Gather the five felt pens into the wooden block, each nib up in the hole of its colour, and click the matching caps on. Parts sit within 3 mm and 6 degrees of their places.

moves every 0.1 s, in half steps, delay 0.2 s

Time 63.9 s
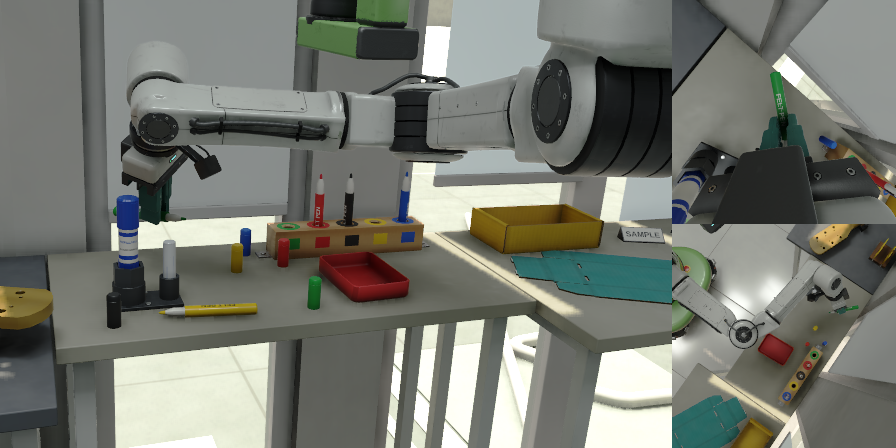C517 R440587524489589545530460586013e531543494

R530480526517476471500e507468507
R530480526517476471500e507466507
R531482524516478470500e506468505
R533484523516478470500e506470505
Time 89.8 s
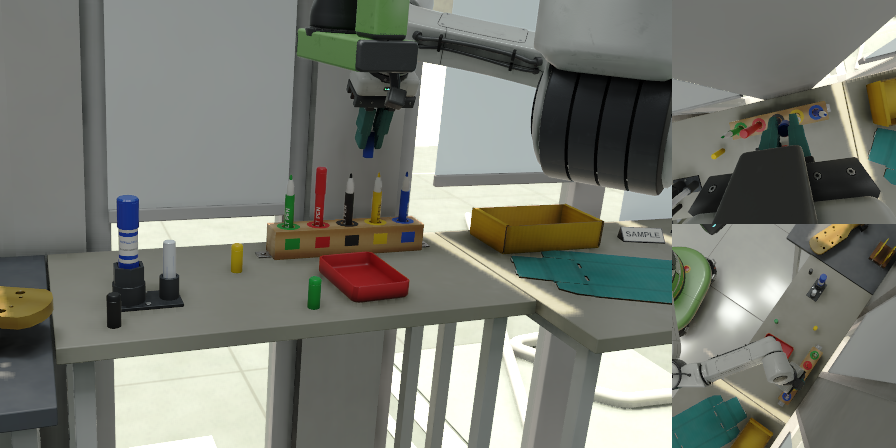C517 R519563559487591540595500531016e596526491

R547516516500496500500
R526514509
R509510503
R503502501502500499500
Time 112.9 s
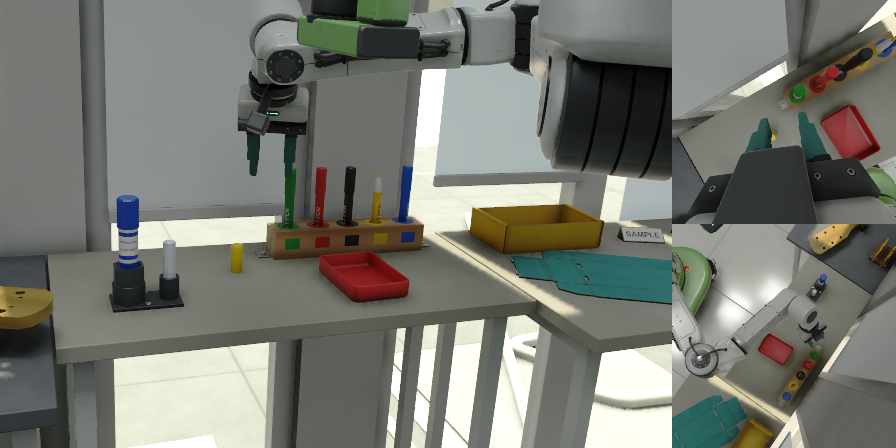C517 R478573533496591541600500508040e565515499

R479568480503474501500
R492548491503482501500
R498532497500488500500
R500512500
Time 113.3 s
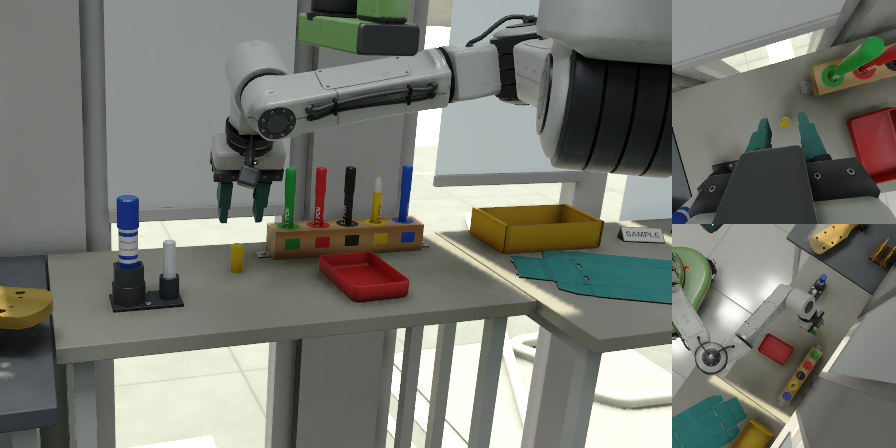C517 R469588524487591540595500531040e562524500

hold
hold
R502518499
R502534499
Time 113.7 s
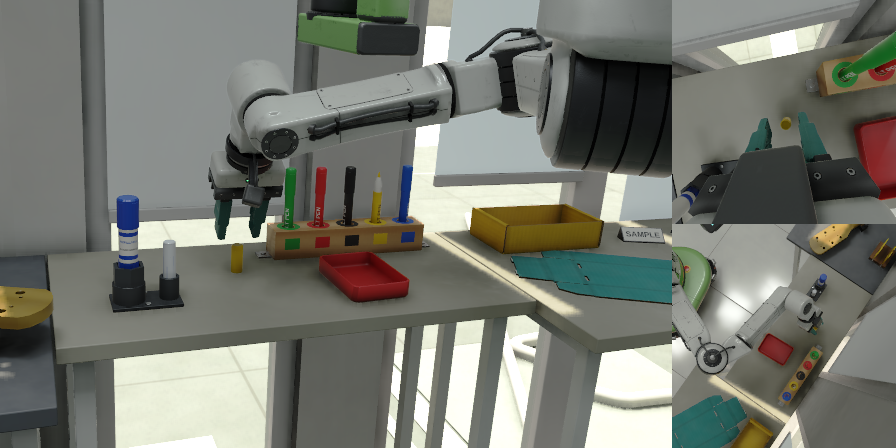C517 R469592524485591539593500536040e562526499

R500544500e499526498
R498538501501500502460e499522498
R500528500e499518498
R500512500e497506499
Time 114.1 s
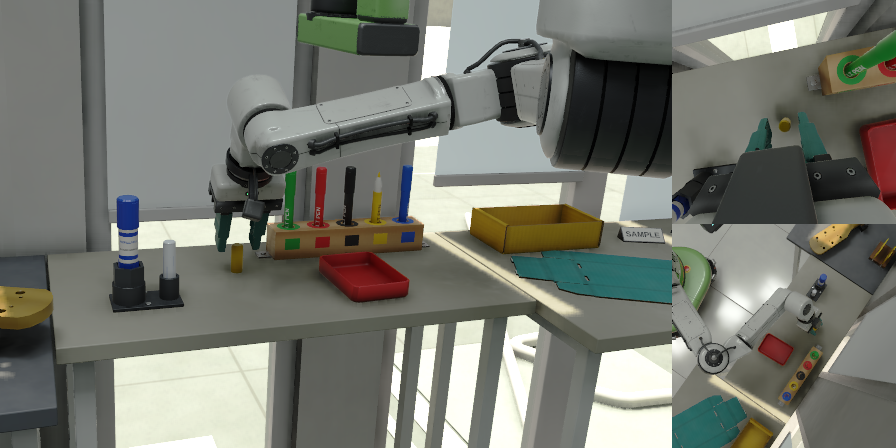C517 R469598524485591539593500536040e562530499

R500504500
hold
R502500499
hold
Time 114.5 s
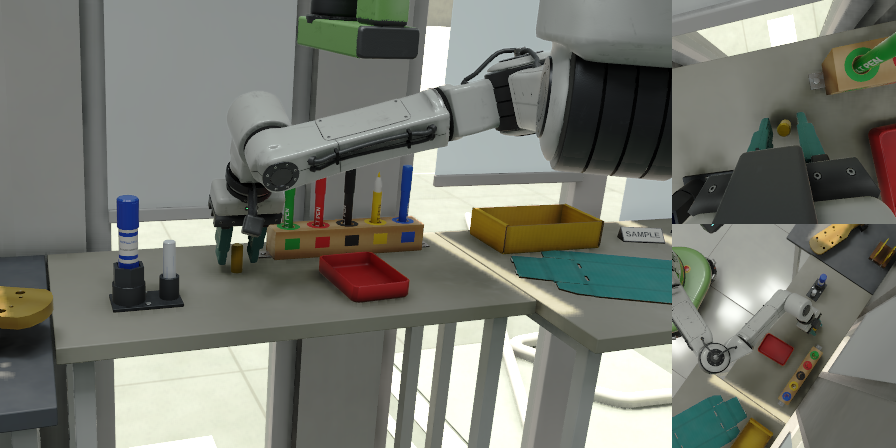C517 R469602524484591540593500536036e562532499

hold
R500500500
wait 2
R504486499
R512472499
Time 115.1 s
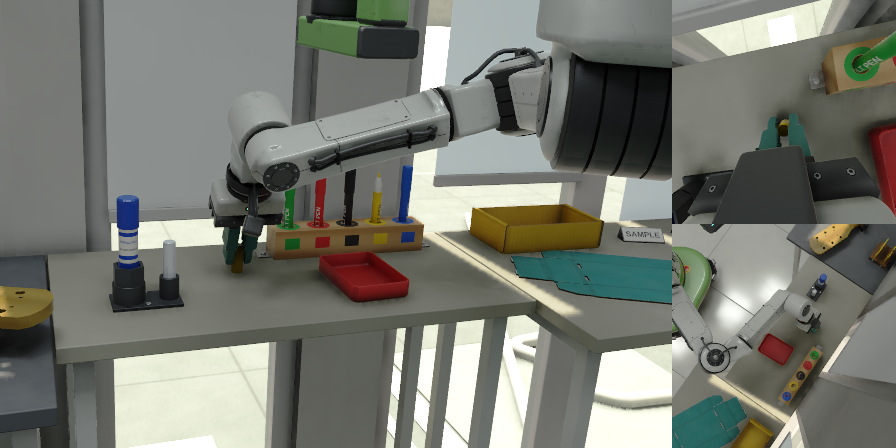C517 R469602524484591540593500536016e562532499

R537452497
R563444496e561458497
R587442499
R600448501
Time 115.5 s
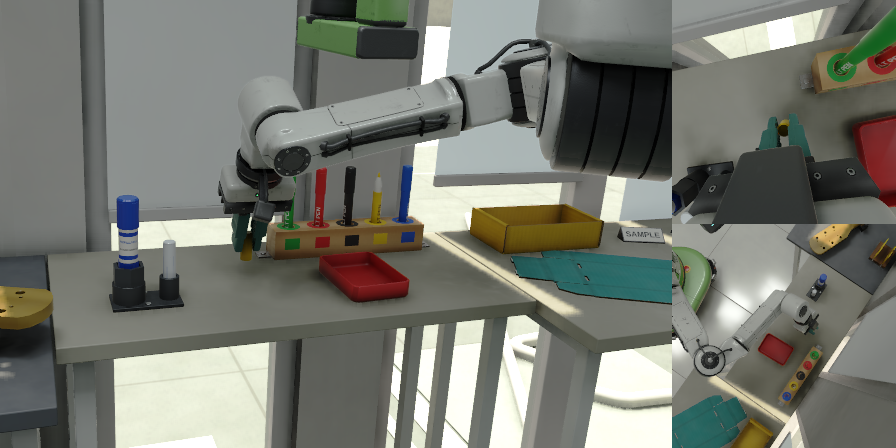C517 R474595523484590540593500536016e566529499

R606450509
R602450522e598456466
R596450541e589450463
R589450555
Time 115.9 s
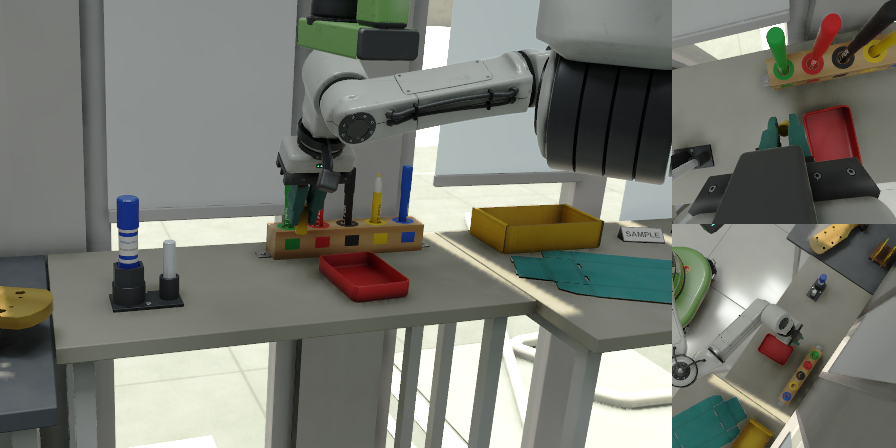C517 R494584524484590540593501536016e586521495

R576450571
R562452583
R551456591e512472489
R540460594e501478497
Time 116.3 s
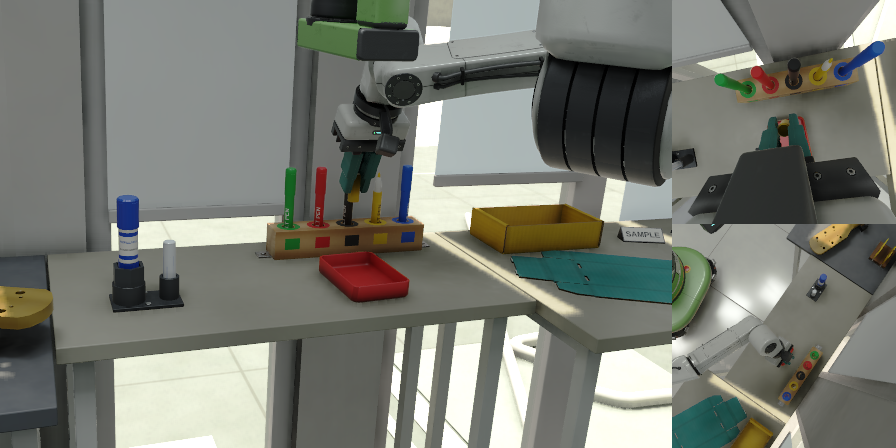C517 R512574537484591539593500536016e602513487

R531470583e492488503
R520484568e487496506
R512498545
R507506524
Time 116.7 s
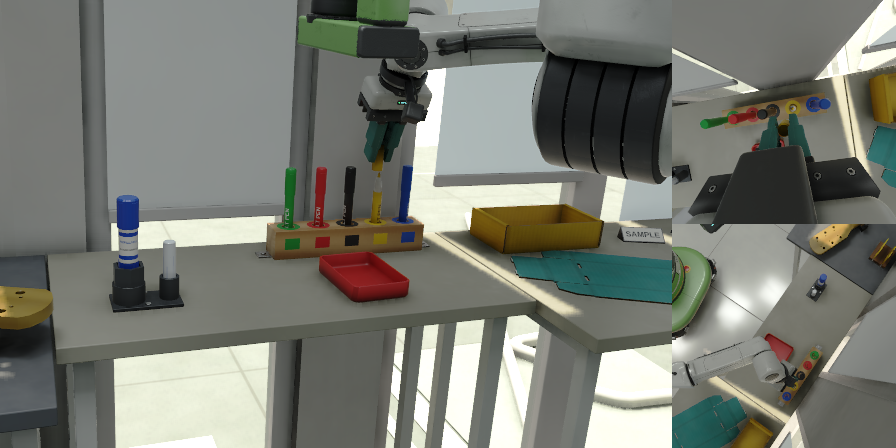C517 R520567555484591539593501536016e603509486

R503508508
hold
hold
hold
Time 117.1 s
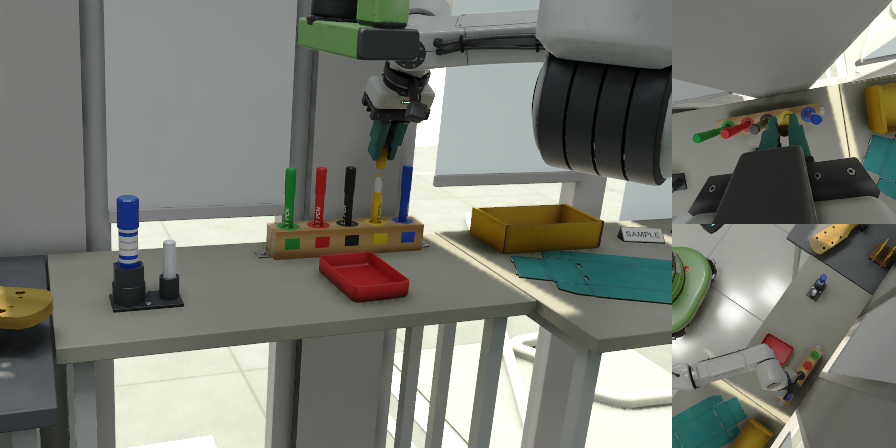C517 R521568560484591539593500536016e601510487

R500510500
R498522501
R498530501499502498500
R500530500
R499530498500500500500
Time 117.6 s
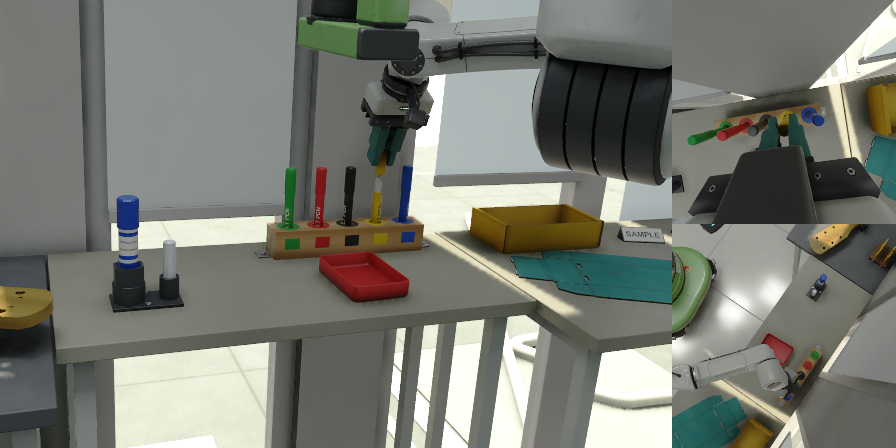C517 R521571560485591539593500536016e601511488

R500528500
R500526500e498508501
R500524500e497506502
R501520497e497508502
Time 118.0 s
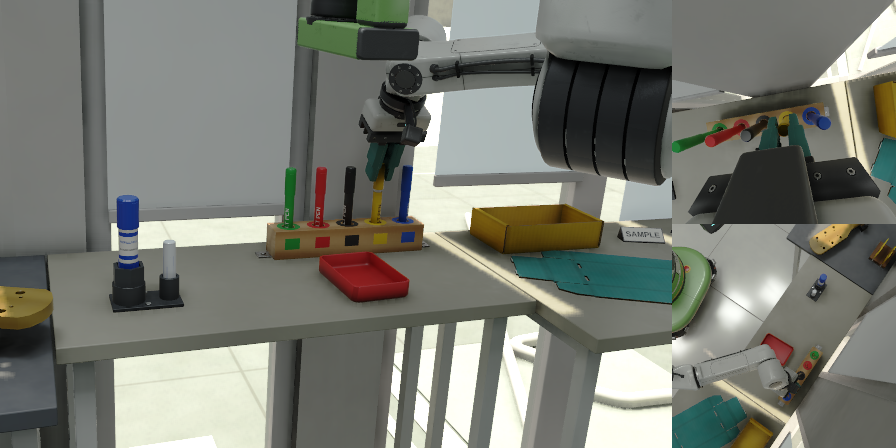C517 R521577560485591539593500536016e601515488

Re498510501
R502506499
R502492499
R500486500
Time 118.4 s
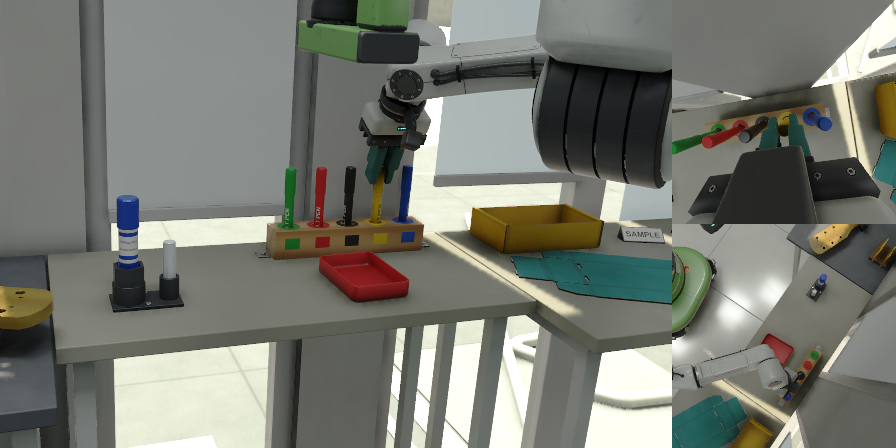C517 R521578560485590540593500536016e601515488

R500484500
R499490498
hold
R500498500
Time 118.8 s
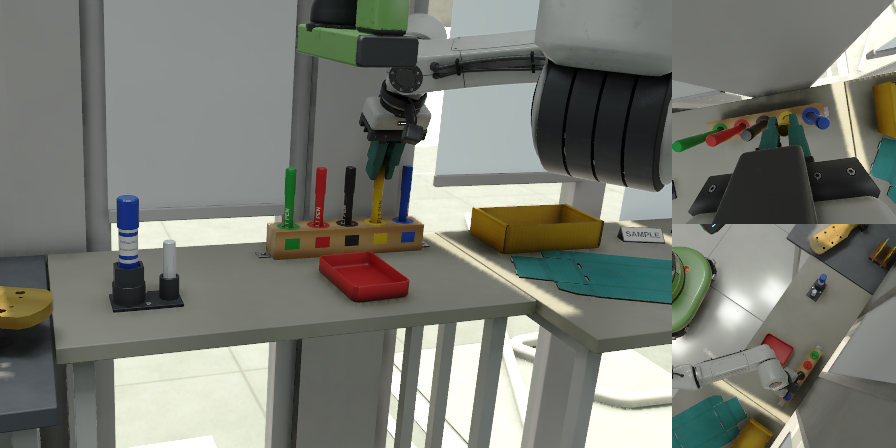C517 R521576560485591539593500536016e601514488

hold
hold
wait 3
R500508500
R500516500500500500514
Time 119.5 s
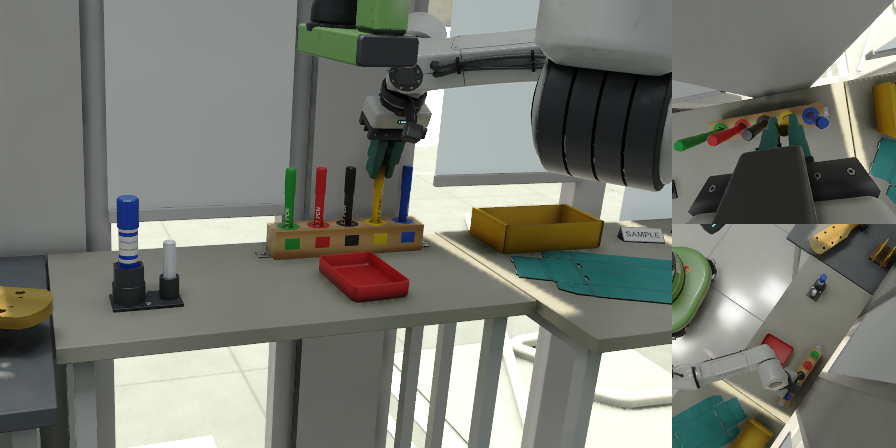C517 R521575560485591539593500536016e601514488

R500514500
hold
R501502497
hold
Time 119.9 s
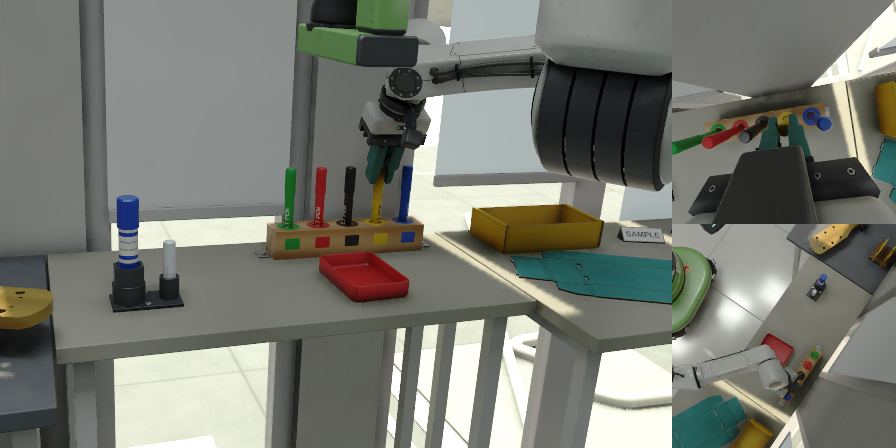C517 R521578560485591539593500536016e601516488

R500500500
hold
hold
hold
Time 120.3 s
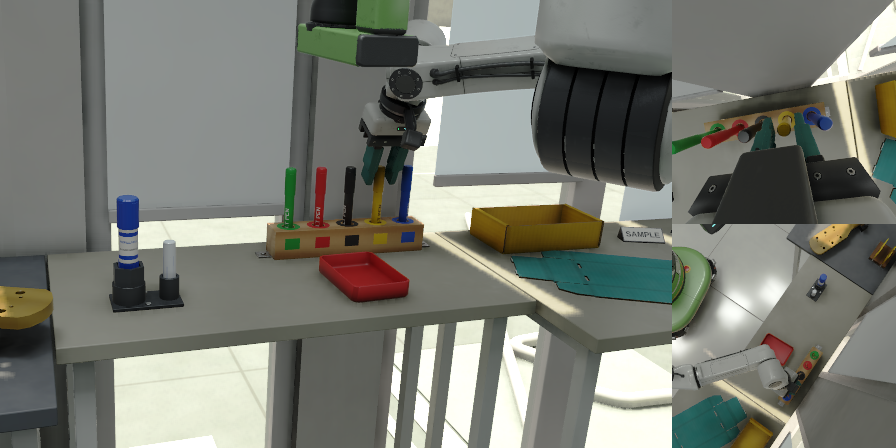C517 R521578560485591539593500536030e601516488

hold
hold
hold
R503484491
R506466481
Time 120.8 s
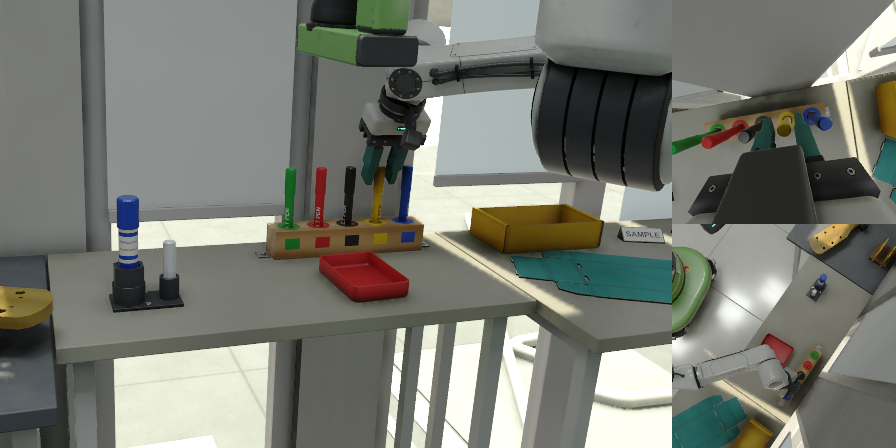C517 R521578560485591539593500536030e601516488

R511450470
R513442459500500500540e524454479
R516440453500500500540
R515442451500500500540
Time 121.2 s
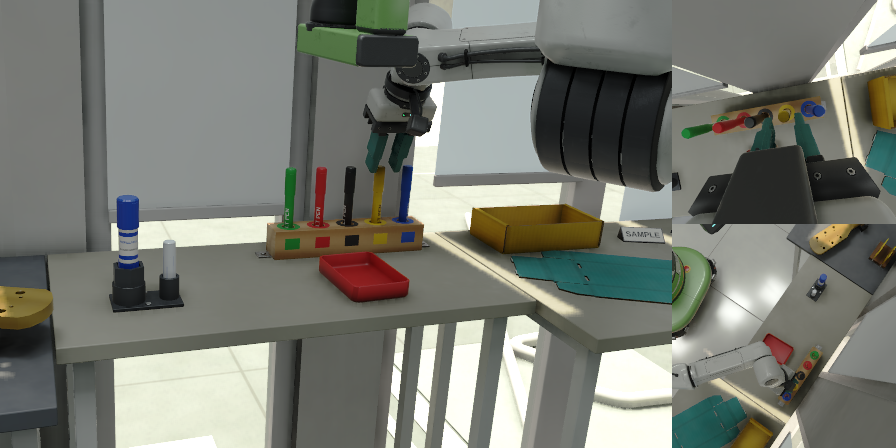C517 R523571555485591539593500536030e603512486

R513458462500500500540
R509472474500500500540
R504488488497500499540
R501496494497500499540
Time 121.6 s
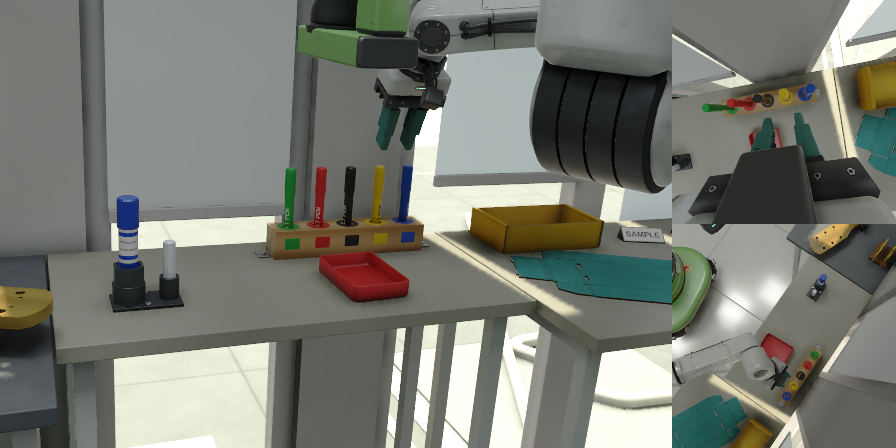C517 R525560546485590540593500536030e609504481

R500498500500500500540
R500498500500500500540
R500500500500500500540
R500500500
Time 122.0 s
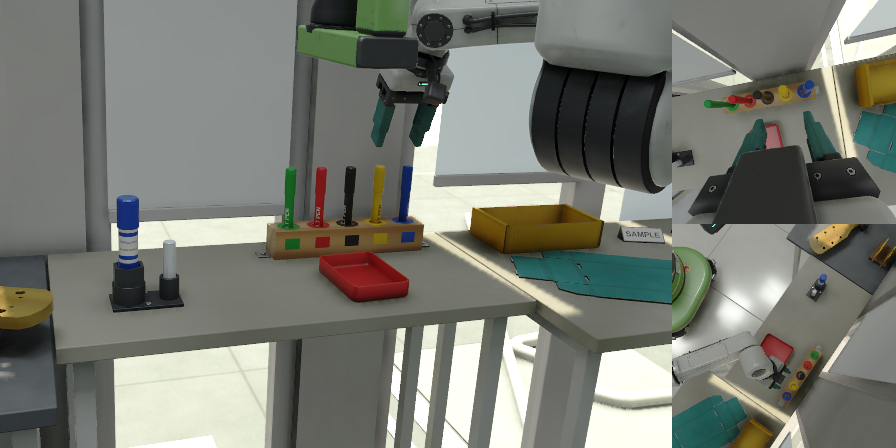C517 R526559545485591539593500536058e610503480

hold
hold
hold
hold
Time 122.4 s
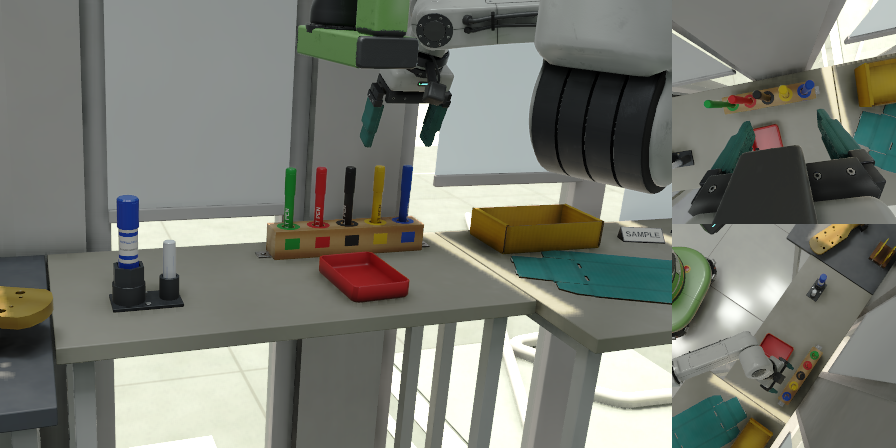C517 R526559545485591539593500535094e610503480

hold
hold
hold
hold
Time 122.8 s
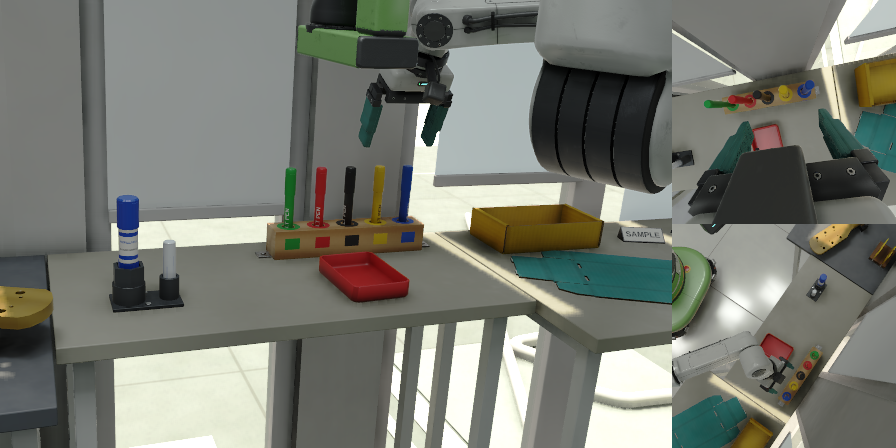C517 R526559545485591539593500535094e610503480

hold
hold
hold
